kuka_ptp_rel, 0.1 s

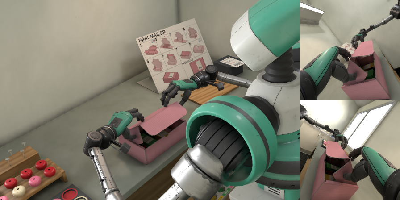R joints 28 42 -25 97 118 -55 -70, 496 -91 136, 17 67 -72, 19 69 69, 51, tips 15 14 125, 24 80 125, 6 80 125, -10 40 66, -21 39 60. L joints 27 40 -22 96 116 -58 -69, 495 94 133, 17 -66 -73, -18 70 -69, 51, tips 15 -14 124, 24 -80 126, 7 -80 125, -10 -41 66, -21 -39 60. Torso joints 281. Base. Camera -283 690 808, 65 -57 -50, -69 -72 -9

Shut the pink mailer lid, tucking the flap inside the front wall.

R: PTP_REL {A1 1.36, A2 1.31, A3 -1.30, A4 0.79, A5 -1.04, A6 0.39, A7 2.18}
R: GRIP(49.0)
L: PTP_REL {A1 -0.04, A2 -0.02, A3 0.00, A4 -0.05, A5 0.01, A6 -0.01, A7 -0.07}
L: GRIP(48.0)
